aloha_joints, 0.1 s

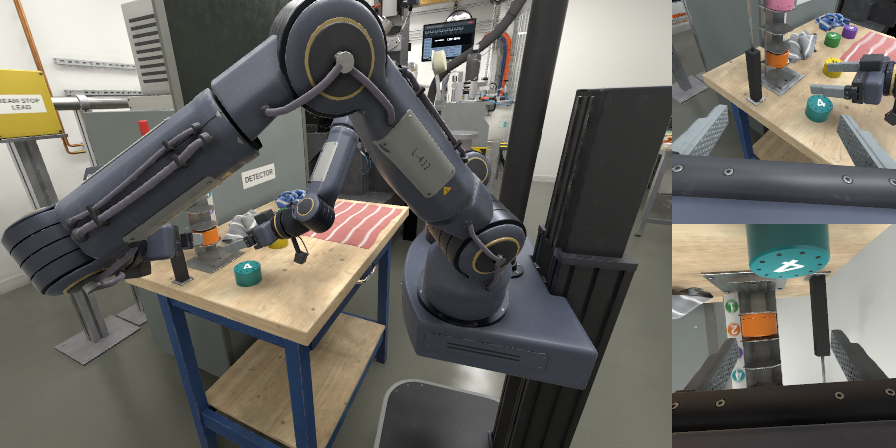R joints -29 64 15 97 53 -67 133, 576 91 931, 92 -2 -39, 3 100 0, 92. L joints 28 34 -9 77 56 79 -120, 558 331 1033, 43 -81 -39, -88 -47 0, 110. Torso joints 504. Base. Camera 121 686 1247, 30 -88 -37, -95 -31 -3
[0.495, 0.597, -0.151, 1.341, 0.980, 1.377, -2.102, 1.00, -0.509, 1.113, 0.268, 1.701, 0.922, -1.168, 2.322, 0.84, 0.504, 0.000, 0.000, 0.000]

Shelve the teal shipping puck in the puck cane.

[0.494, 0.595, -0.152, 1.340, 0.979, 1.378, -2.099, 1.00, -0.529, 1.175, 0.246, 1.716, 0.879, -1.182, 2.396, 0.84, 0.503, 0.000, 0.000, 0.000]
